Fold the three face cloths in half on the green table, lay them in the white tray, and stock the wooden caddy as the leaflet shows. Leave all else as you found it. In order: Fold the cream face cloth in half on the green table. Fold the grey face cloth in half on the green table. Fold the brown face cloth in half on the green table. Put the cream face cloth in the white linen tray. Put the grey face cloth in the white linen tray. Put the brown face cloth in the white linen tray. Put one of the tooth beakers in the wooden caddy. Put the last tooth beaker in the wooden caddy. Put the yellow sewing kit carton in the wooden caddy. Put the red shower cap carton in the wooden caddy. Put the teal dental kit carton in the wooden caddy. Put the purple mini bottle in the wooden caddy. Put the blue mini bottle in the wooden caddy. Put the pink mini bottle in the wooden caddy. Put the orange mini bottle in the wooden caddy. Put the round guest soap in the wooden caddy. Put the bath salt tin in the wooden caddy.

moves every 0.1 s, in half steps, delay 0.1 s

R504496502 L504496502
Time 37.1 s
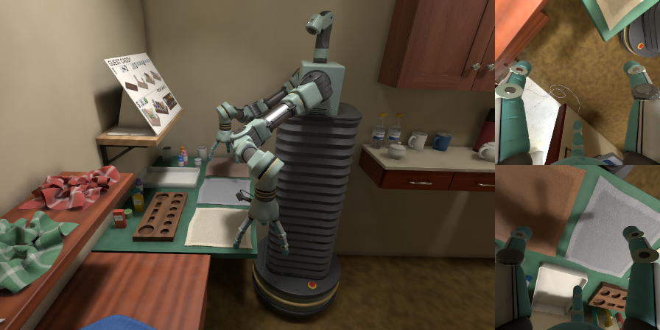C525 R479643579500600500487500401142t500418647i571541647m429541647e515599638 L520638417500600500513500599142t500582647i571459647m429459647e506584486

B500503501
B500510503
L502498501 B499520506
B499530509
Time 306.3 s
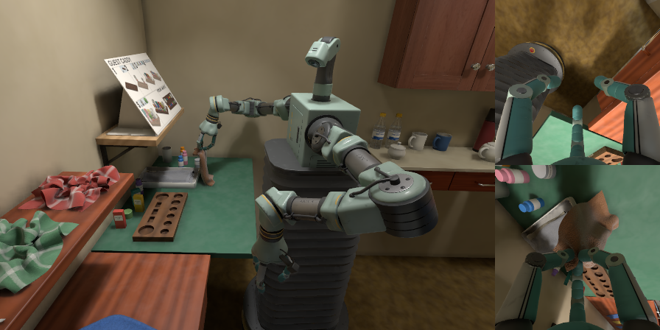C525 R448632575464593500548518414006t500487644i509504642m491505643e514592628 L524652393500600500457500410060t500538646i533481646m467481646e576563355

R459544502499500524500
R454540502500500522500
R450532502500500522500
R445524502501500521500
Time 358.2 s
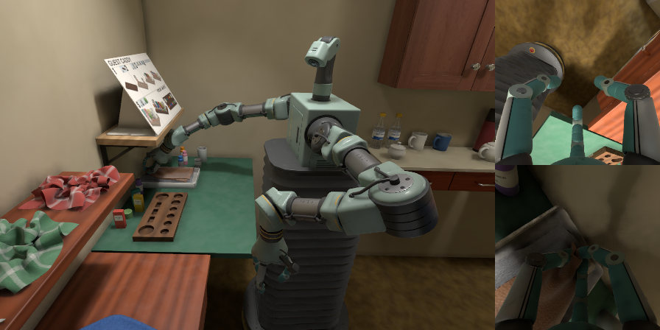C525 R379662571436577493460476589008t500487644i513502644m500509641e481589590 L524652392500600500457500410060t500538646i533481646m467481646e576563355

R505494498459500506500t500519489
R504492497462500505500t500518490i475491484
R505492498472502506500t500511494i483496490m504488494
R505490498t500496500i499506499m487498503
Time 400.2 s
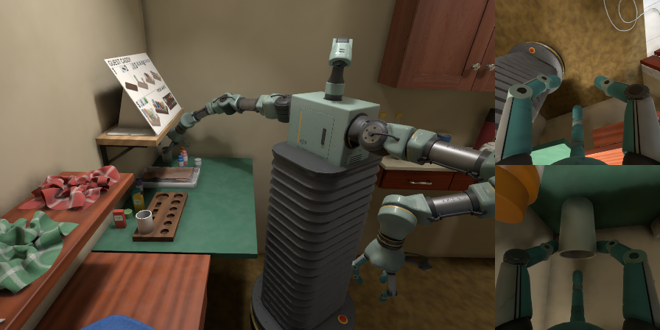C525 R383655635435575510450467420060t500461646i533520647m468518646e481580609 L598652389500600500509500400060t500538646i533481646m467481646e662564383

Rt500512498i488491497m509495498
Rt500510498i491490497m504498499
Rt500508499i494490498m500500501
Rt500505499i497490499m496502502
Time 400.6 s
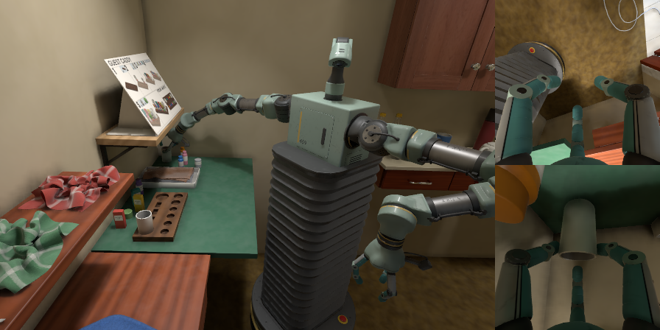C525 R383655635435575510449467420049t500463646i530522646m479512643e481580609 L598652389500600500509500400060t500538646i533481646m467481646e662564383

Rt500504500i499492500m494503502
Rt500503499i499493499m494503501
Ri498495499m495503501
Rt500503499i498496499m496503501
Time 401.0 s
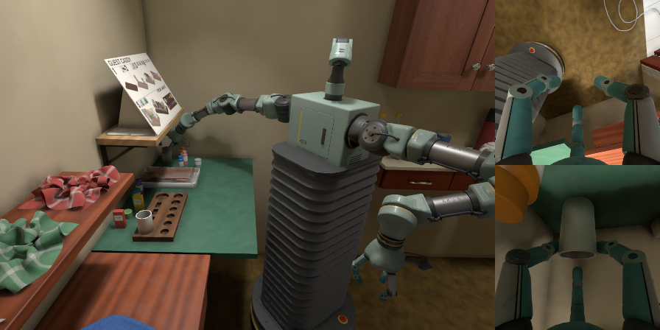C525 R383655635435575510449467420055t500462647i532520647m474515645e481580609 L598652389500600500509500400060t500538646i533481646m467481646e662563383

Rm498501500
Rt500505499i494494498m501499499
R504496502t500507499i492493498m504498499
Rt500508499i491493498m504497499
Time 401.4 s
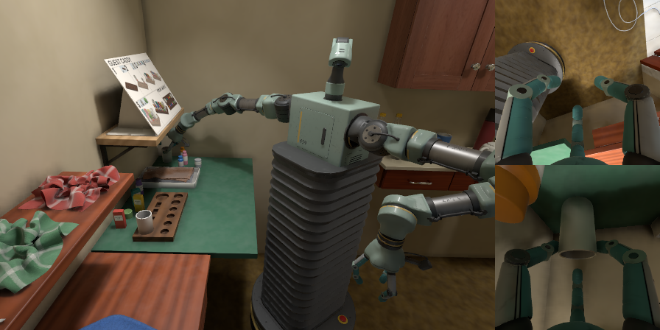C525 R383655635435575510450467420056t500462646i533520646m472516645e481580609 L598652389500600500509500400060t500538646i533481646m467481646e662563383

hold
Rt500506499i494493499m501499500
Rt500504499i496493499m498501501
Rt500503499i498494499m497502501
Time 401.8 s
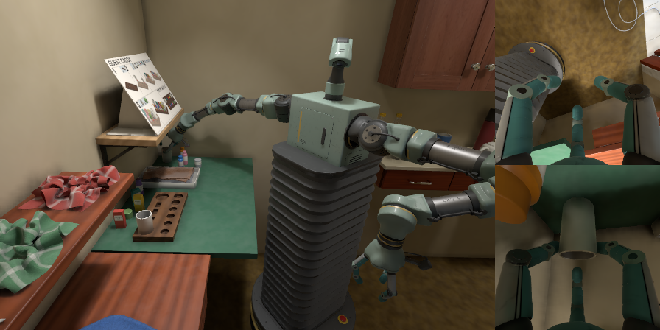C525 R383655636435575510449467420054t500462647i532521647m474514645e482580609 L598652389500600500509500400060t500538646i533481646m467481646e662564383

Rt500506499i494491498m501500500
Rt500510497i489489496m506497498
Rt500512497i487489496m508496497
Rt500513497i487488496m507496498
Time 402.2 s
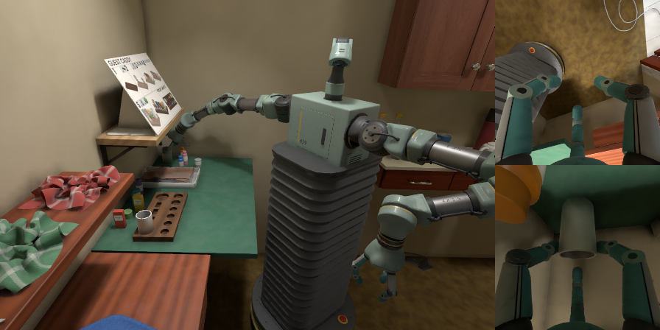C525 R383655636435575510449467420052t500462647i532520647m476514645e482580609 L598652389500600500509500400060t500538646i533481646m467481646e662564383

hold
Ri489486496
Rt500511497i490486496m499500500
Rt500510498i491486497m498501501
R504488497500498500500t500508498i493488497m497502501
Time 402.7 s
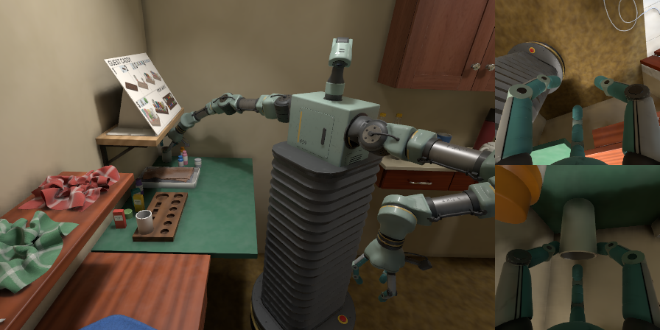C525 R383655636435575510449467420047t500463646i531521647m481511643e482580609 L598652389500600500509500400060t500538646i533481646m467481646e662564383

R508472497500492500500m497502501
R514450494500486500500
R523426494499482502500
R528412489499480502500t500510498i491487497m501500500
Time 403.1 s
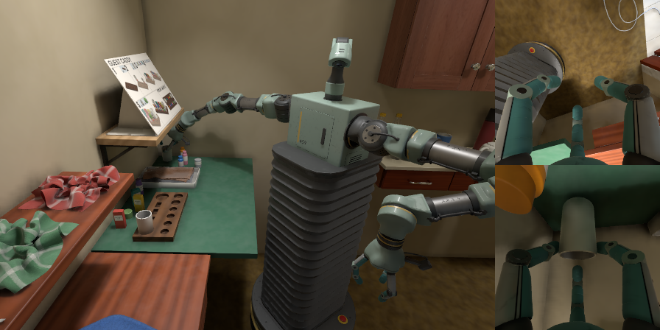C525 R384651635435575507453467418050t500463647i531520647m478513644e485576613 L598652389500600500509500400060t500538646i533481646m467481646e662563383

R532404489499482502500i490487496m502499499
R540412487500486500500t500511497
R550424485500490500500
R564444483500492500500t500510497i491487496
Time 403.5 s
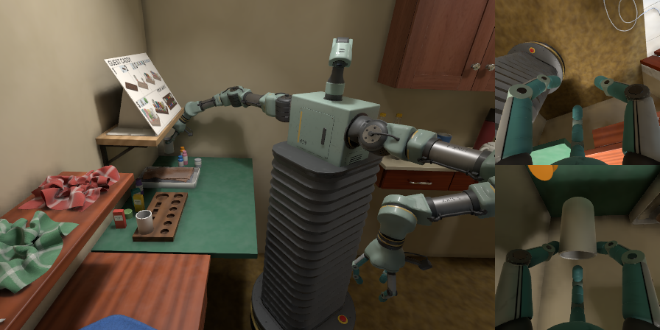C525 R390636633434575500462466414049t500463647i532520647m480512643e497571623 L598652389500600500509500400060t500538646i533481646m467481646e662564383

R579464481
R590482481e589490549
R596490479e589492545
R587494470t500511498i490486496e579494535
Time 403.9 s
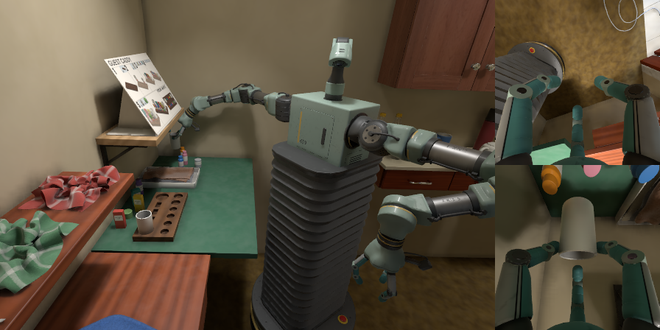C525 R401631630434575499464467413049t500463646i532520647m480512643e508570630 L598652389500600500509500400060t500538646i533481646m467481646e662564383

R573494454m501499500e560492523
R553496435e536492513
R537498418t500511497e515496505
R528498409i491487496m499500500
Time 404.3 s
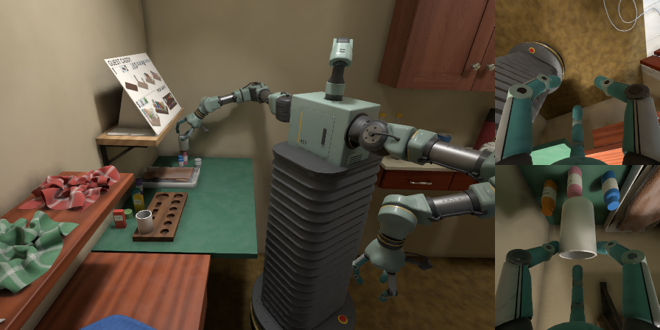C525 R414630622434575499464467413049t500463647i532520647m481511643e520568635 L598652389500600500509500400060t500538646i533481646m467481646e662564383

R523500404500500500500t500510498m498501501
R523500406i492488497
R521498405
R518500406
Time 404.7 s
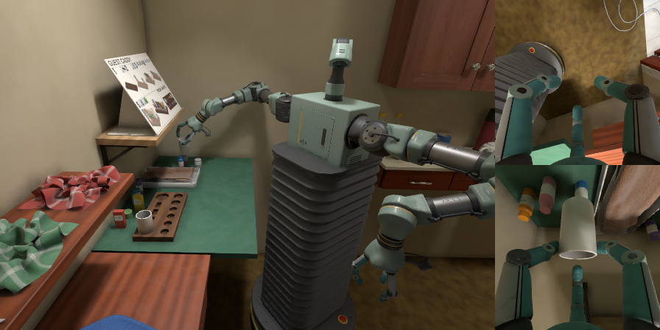C525 R418631606434575499464467413050t500463647i532520647m479512644e518568634 L598652389500600500509500400060t500538646i533481646m467481646e662564383

R515502404t500509498m499501500e462512486
R508506403i492489497
R501508404
R498510403
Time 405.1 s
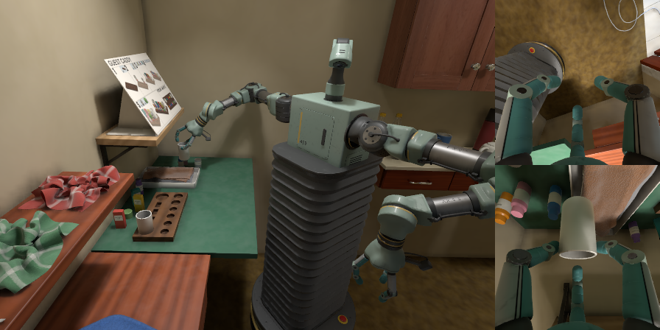C525 R420632592434575499464467413051t500463647i532520647m478512644e514569632 L598652389500600500509500400060t500538646i533481646m467481646e662564383

R497510404
R498512405
R498510405
R498510405
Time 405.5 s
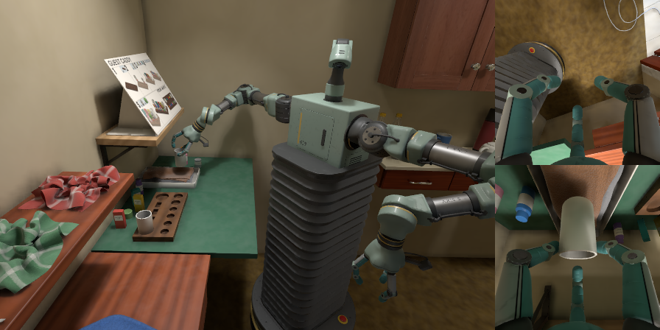C525 R419634573434575499464467413051t500463647i532520647m478513644e500571625 L598652389500600500509500400060t500538646i533481646m467481646e662564383

R497510404
R497510404e424506442
R497510404e425504435
R493512407t500510498i492488497m501500500e428502430
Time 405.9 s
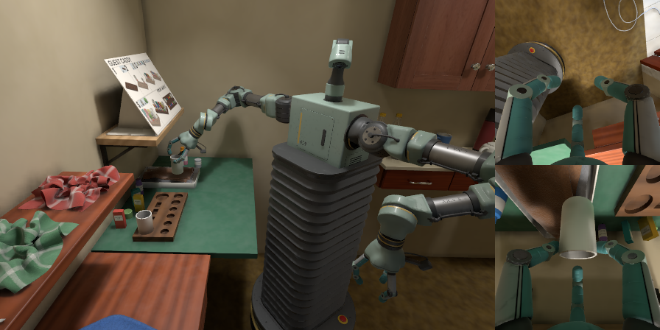C525 R418636557434575499464467413051t500463647i532520647m478513644e487572616 L598652389500600500509500400060t500538646i533481646m467481646e662564383

R486518408
R480524411
R474528413
R473530415
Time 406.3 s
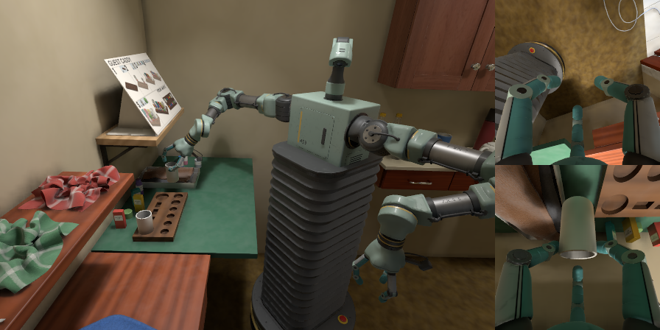C525 R415640541434575499464467413051t500463647i532519647m479513644e476574603 L598652389500600500509500400060t500538646i533481646m467481646e662563383

R472530417
R475530425t500509497i492489497m499500500
R479528440
R486520462i493490497
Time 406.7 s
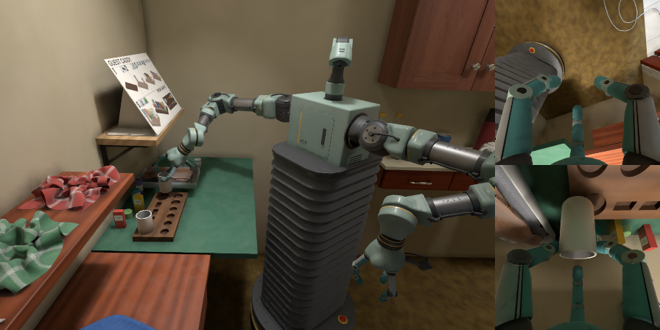C525 R410646527434575499464467413051t500463647i532519647m479513644e468578590 L598652389500600500509500400060t500538646i533481646m467481646e662563383

Rt500510498i491488497
R500502496t500512497i488487495m503498499
R502498501i487486495
hold
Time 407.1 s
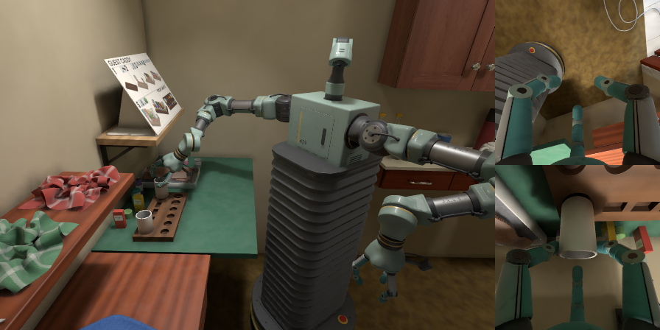C525 R409648523434575499464467413050t500463647i532520647m479512644e467579587 L598652389500600500509500400060t500538646i533481646m467481646e662563383

Ri488486495
Ri489487496
Rt500511497m499500500
R501498503
Rt500510498i490487497m499501501
hold
R501498503i490487496
hold
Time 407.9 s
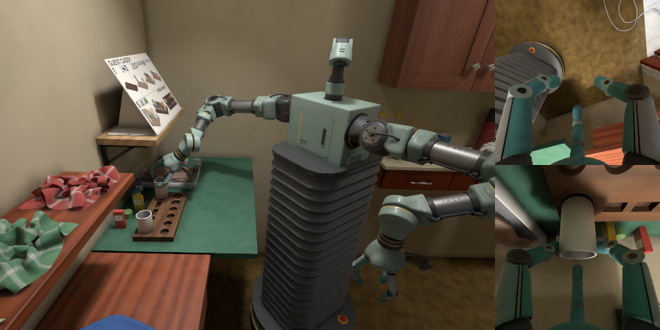C525 R409648523434575499464467413050t500463647i532520647m480512644e467579587 L598652389500600500509500400060t500538646i533481646m467481646e662563383

Ri491488497m499500500
Rt500509498i492489497m498501500
R502498501
R500498500
R501502498i492488497e496498491
R501504498t500510497i491488496m501499499e496498491
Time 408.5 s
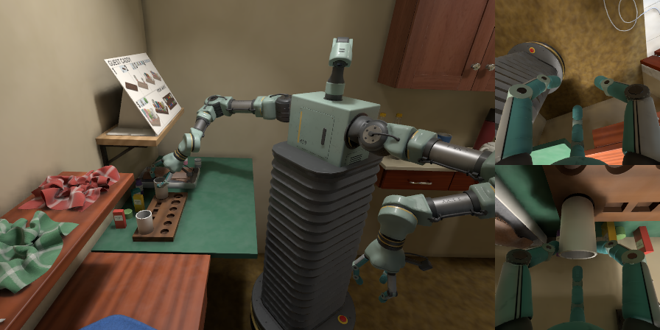C525 R408648523434575499464467413051t500463647i532520647m478513644e467579587 L598652389500600500509500400060t500538646i533481646m467481646e662563383

R502506501t500511497i490487496m502499499e496498491
R502504501
R502506501i489486495m502499499
R502506501t500511497
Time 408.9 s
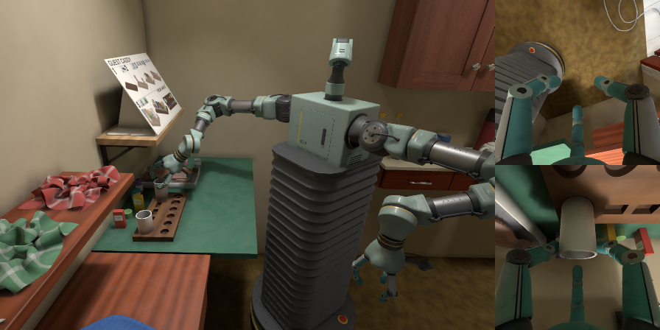C525 R408650523434575499464467413050t500463647i532520647m479512643e466578586 L598652389500600500509500400060t500538646i533481646m467481646e662563383

R501508503m501499500
R501506503
R502506501
R502506501
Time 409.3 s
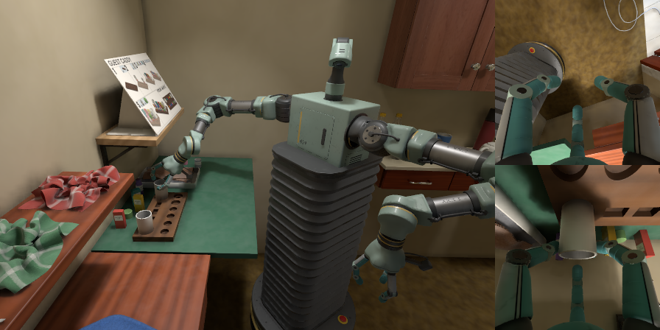C525 R408651523434575499464467413049t500463647i532519647m480511643e466579586 L598652389500600500509500400060t500538646i533481646m467481646e662563383

R502506501
R502506501
R502506501i490487496m500501500
R502508501
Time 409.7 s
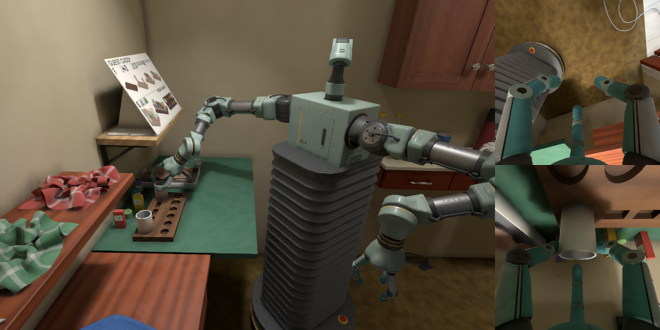C525 R408653523434575499464467413049t500463646i532520647m480511643e466580585 L598652389500600500509500400060t500538646i533481646m467481646e662563383

R502498501
hold
hold
hold
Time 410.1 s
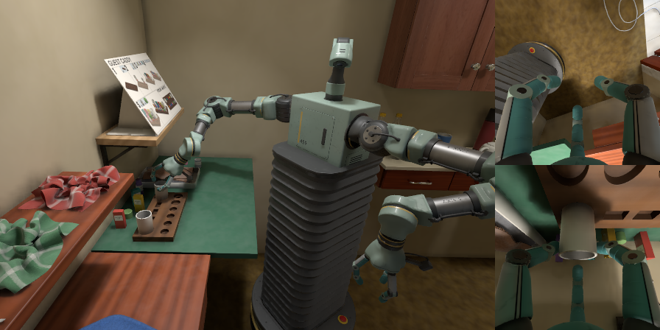C525 R408653523434575499464467413049t500463646i532520647m481512643e466580585 L598652389500600500509500400060t500538646i533481646m467481646e662564383

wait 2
Rt500508498i492492497
Rt500503499i498496499
Rt500499500i501500500m499500500
Rt500498500i502501500m498501500
Rt500497500i503501500m497502500
R501498503t500496500i504502500m496503500
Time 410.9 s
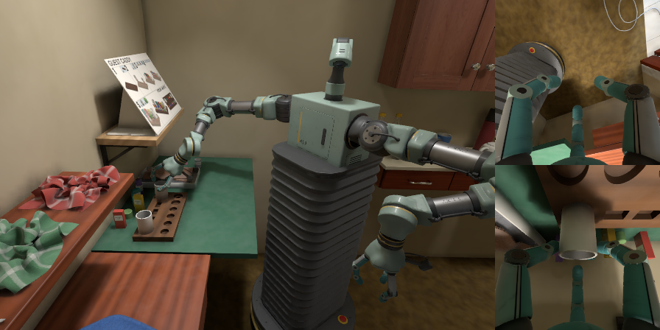C525 R408653523434575499464467413053t500461646i534522647m479512643e466580585 L598652389500600500509500400060t500538646i533481646m467481646e662563383

Rt500489500i509504500m484509502
Rt500492500i506502500m483509503
Rt500496500m485508503
hold
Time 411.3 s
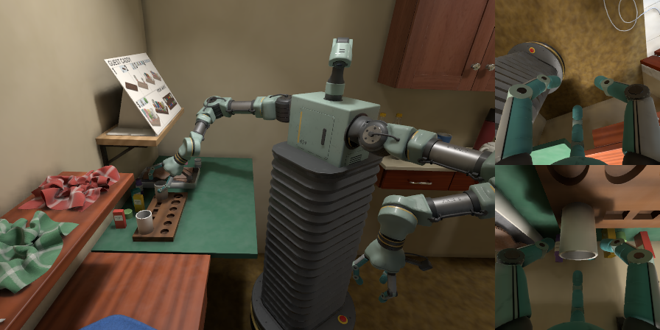C525 R408653523434575499464467413076t500452646i540524647m463521646e466580586 L598652389500600500509500400060t500538646i533481646m467481646e662563383

hold
Rm498501500
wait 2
R513484502
R526470502
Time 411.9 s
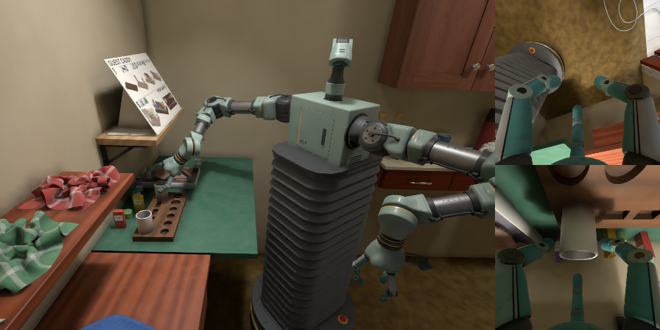C525 R408653523434575499464467413078t500453646i540524647m459523647e466580586 L598652389500600500509500400060t500538646i533481646m467481646e662563383

R542450501497502501500
R552440499493508501500t500503500i498498500m503499500
R552436495484516501500t500504500i496497500m505497500
R547440492477524502500t500503500i497498500m503498500
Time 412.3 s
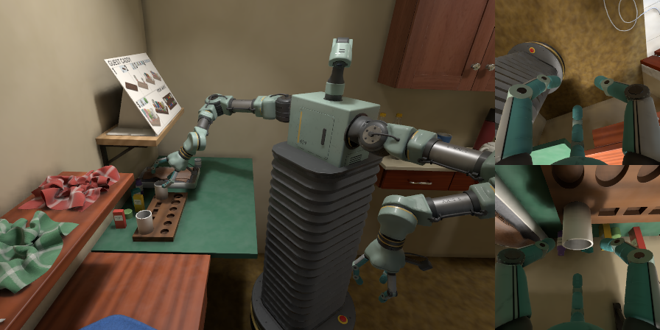C525 R415645523434575498462465414076t500454646i540523647m460523647e467578588 L598652389500600500509500400060t500538646i533481646m467481646e662563383

R533454488471530504500t500502500i497498500m502498500
R521468486470532503500t500506499i493496499m507496499
R510484485470532503500t500505500i496498500m504498500
R502492483470532503500t500505500i496497500m504498500
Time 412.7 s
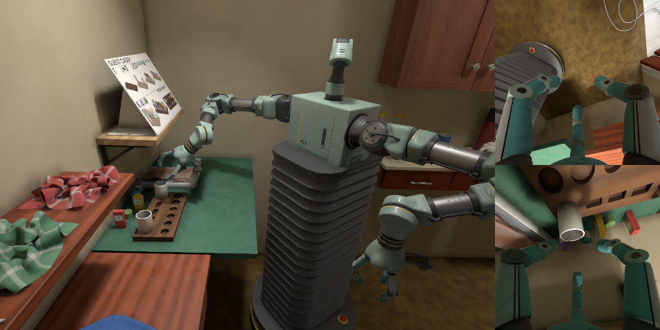C525 R420638521432573498450451429064t500459646i534520646m466520646e468576590 L598652389500600500509500400060t500538646i533481646m467481646e662563383

R499500484470532503500t500504500i497498500m502499500
R497500483470532503500t500502500i497498500m503498500
R496500485470532503500t500505499i492496498m508495498
R497500483470530503500t500504500i496498500m504498500e491502482
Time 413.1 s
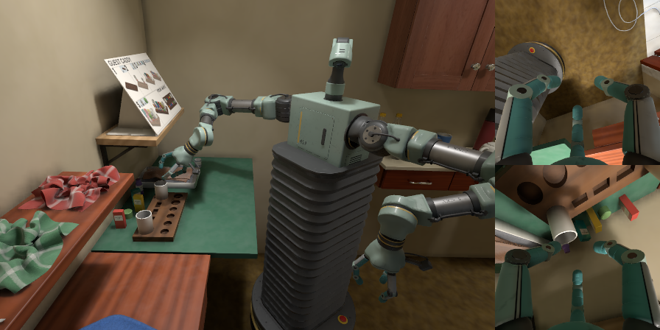C525 R420638517430572498438438452054t500464646i530517646m470517646e467578587 L598652389500600500509500400060t500538646i533481646m467481646e662563383

R497500483467530504500i496498501m503498501e492504480
R497498483467530504500t500503501i498499501m502499501e493508479
R499500484470532503500t500503501i497498501m503498501e493512483
R499500484470532503500t500504500i495497500m504498500
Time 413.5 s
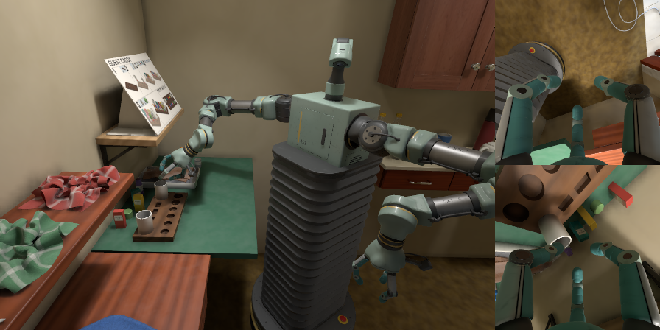C525 R419638514429570497433431473046t500468646i526515647m473515647e466578585 L598652389500600500509500400060t500538646i533481646m467481646e662563383

R497500483470532503500t500505500m504498500
R496500485470532503500t500505500
R497500483470532503500t500502500i497498499m503498499
R497500483470532503500t500505498i492495497m508495497
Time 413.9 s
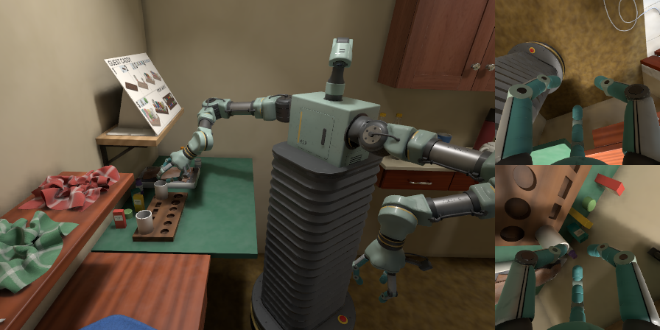C525 R419638511427569498431427499036t500473647i522513647m477513647e465581581 L598652389500600500509500400060t500538646i533481646m467481646e662563383

R496502485470532503500t500501500i500499500m501500500
R494500486470532503500i502501501
R491502487469532504500
R488504487469530504500m498501501
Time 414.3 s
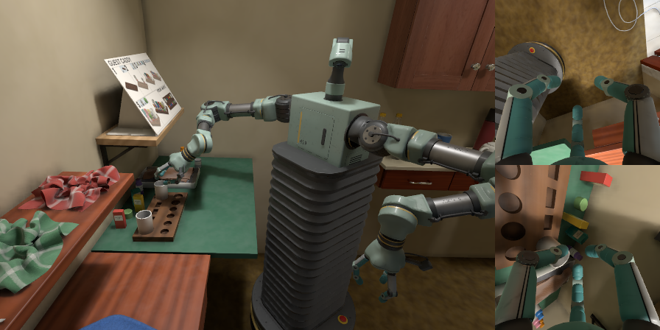C525 R417639508426568500435429525032t500475646i520511646m480512646e464583578 L598652389500600500509500400060t500538646i533481646m467481646e662563383

R484506487469530504500
R483506489468530502500
R483506489468532502500e496510478
R484506487470532503500e496512478
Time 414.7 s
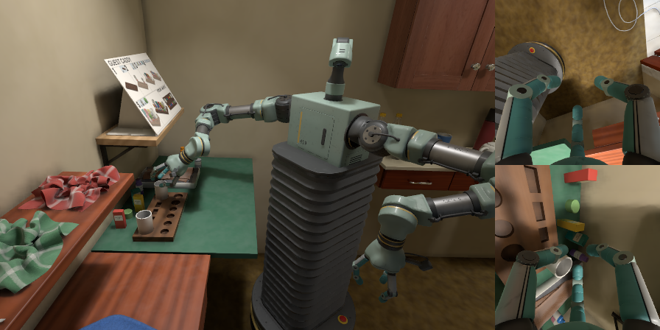C525 R415640506425566501443434549034t500475647i521512647m478513647e463586575 L598652389500600500509500400060t500538646i533481646m467481646e662563383

R485504486470530503500e501532476
R485504486470530503500e513572482
R485504486470530503500e528608480
R483506489470532503500e538626474
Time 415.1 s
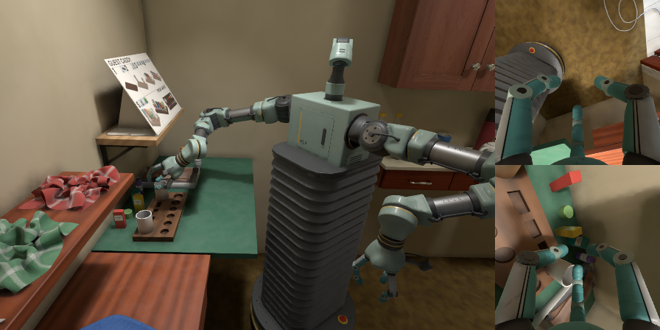C525 R412641503425566503454445570034t500475647i521512647m478513647e463591571 L598652389500600500509500400060t500538646i533481646m467481646e662563383

R482508491470532503500e544624466
R481508493471532504500e545612460
R470518498476526504500e539590457
R457532501483518503500e532568463
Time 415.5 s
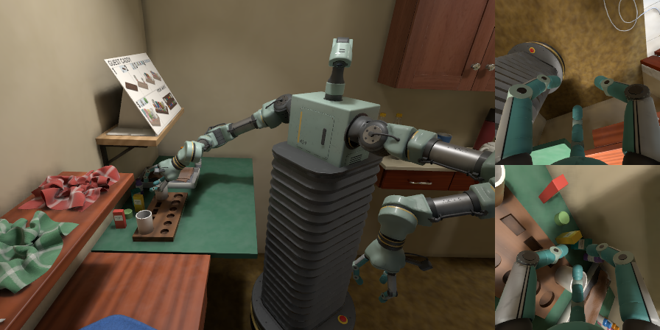C525 R408643501425566506471459587034t500475647i522512647m478513647e472615564 L598652389500600500509500400060t500538646i533481646m467481646e662563383

R451538504e524548470
R455536504e517532475
R471522504e511518483
R487510503499500502500
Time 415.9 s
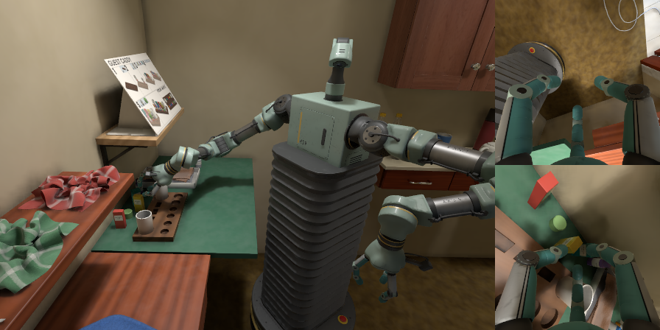C525 R400650502425566506475462589034t500475647i522512647m478513647e475622560 L598652389500600500509500400060t500538646i533481646m467481646e662563383

hold
hold
hold
R495502502
R487506503e503506490
